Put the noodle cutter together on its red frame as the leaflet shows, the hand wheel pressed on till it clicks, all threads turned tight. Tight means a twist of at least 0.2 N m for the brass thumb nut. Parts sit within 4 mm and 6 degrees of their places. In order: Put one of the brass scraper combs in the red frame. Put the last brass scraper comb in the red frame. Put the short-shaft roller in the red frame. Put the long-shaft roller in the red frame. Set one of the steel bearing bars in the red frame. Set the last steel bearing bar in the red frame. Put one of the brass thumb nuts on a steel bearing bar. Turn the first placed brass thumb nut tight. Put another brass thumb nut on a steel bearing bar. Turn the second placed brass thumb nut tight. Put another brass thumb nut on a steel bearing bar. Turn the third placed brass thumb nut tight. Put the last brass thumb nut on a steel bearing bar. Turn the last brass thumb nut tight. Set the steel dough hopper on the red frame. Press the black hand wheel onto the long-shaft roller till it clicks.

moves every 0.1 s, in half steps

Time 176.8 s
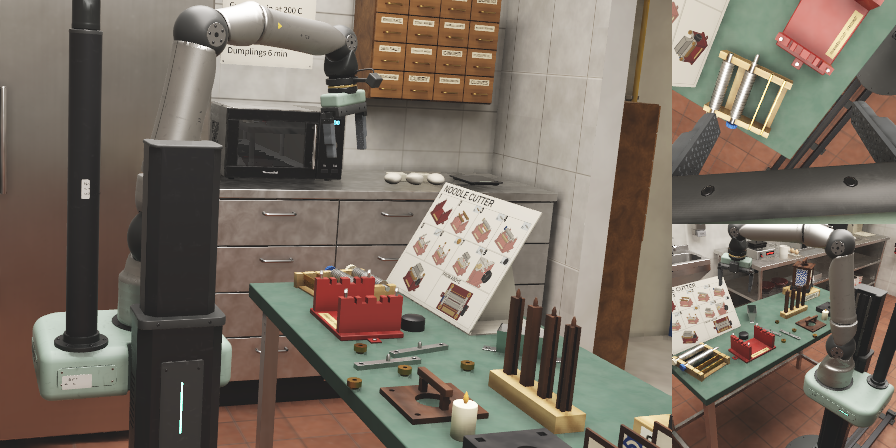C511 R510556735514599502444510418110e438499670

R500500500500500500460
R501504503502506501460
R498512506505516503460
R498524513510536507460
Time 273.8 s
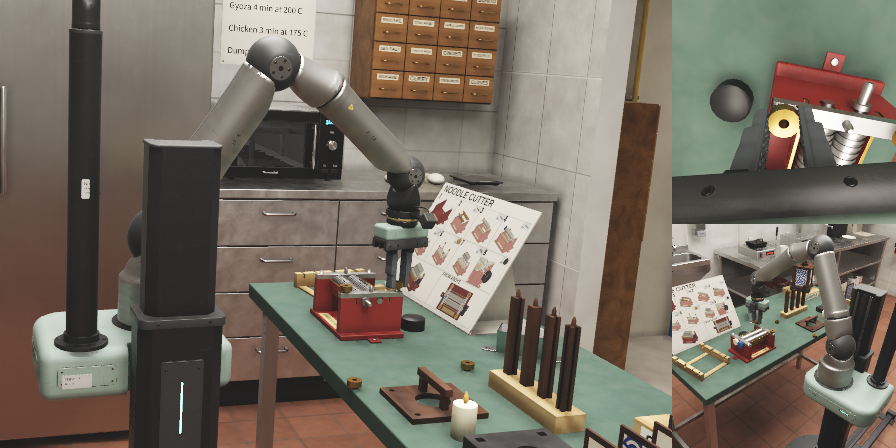C511 R539619696500600500412500452023e471510664

R500500500500612500500
R500500500500612500500
R500500500500614500500
R500500500500614500500
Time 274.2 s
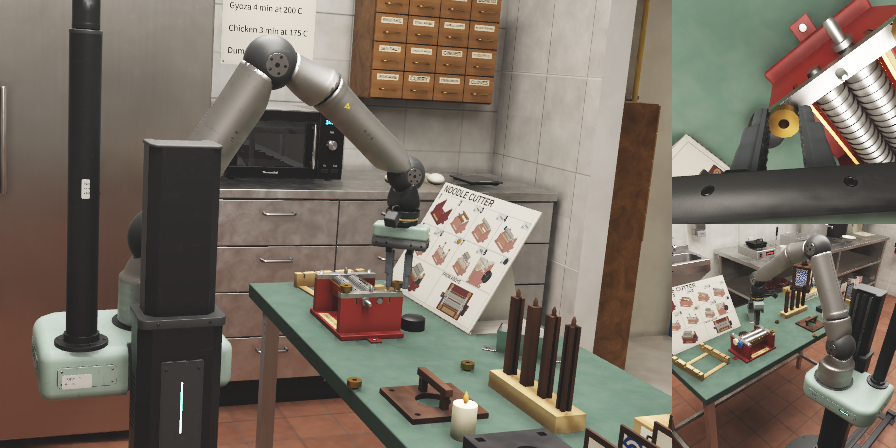C511 R539619696500600500407500536023e470509668

R500500500500614500500
R500500500500612500500
R500500500500612500500e496500517
R500500500500614500500
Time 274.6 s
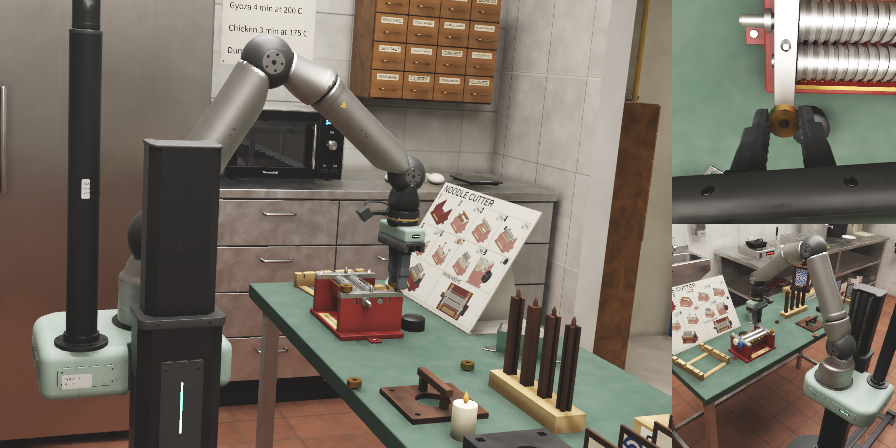C511 R540619696500600500468500595023e468509673

R500500500500614500500
R500500500500612500500
R500500500500612500500
R500500500500614500500
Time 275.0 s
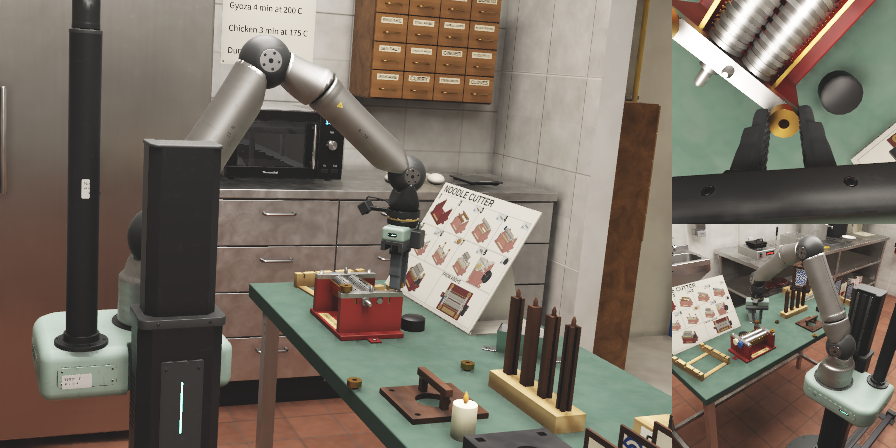C511 R539619696500600500552500585023e467509679

R500500500500614500500
R500500500500612500500e494502520
R500500500500612500500
R500500500500614500500
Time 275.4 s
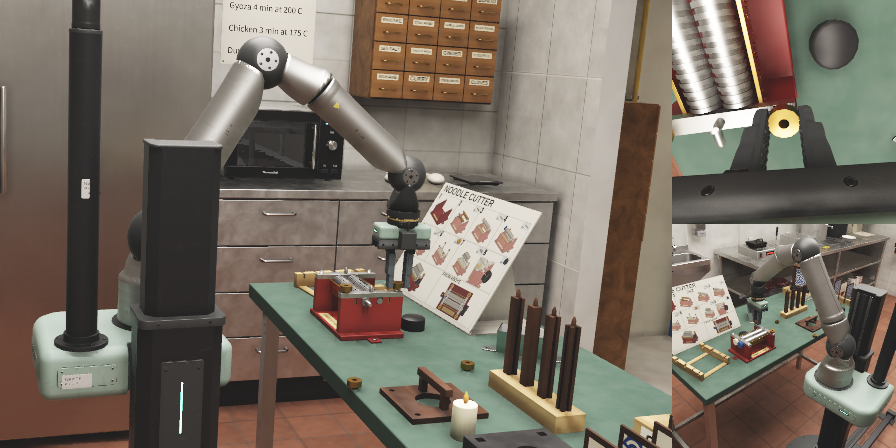C511 R539619696500600500597500526023e465510684

R500500500500614500500
R500500500500614500500e493506524
R500500500500612500500
R500500500500612500500
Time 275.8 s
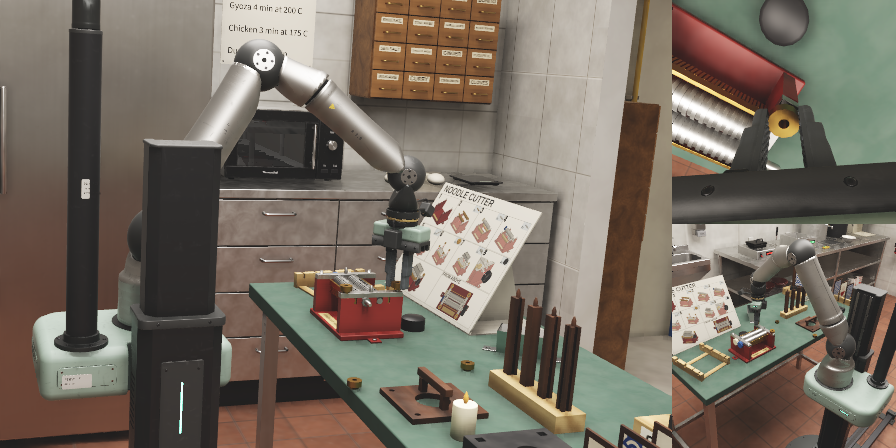C511 R539619696500600500582500442023e463512690

R500500500499606502500
R500500500500566500500
hold
hold
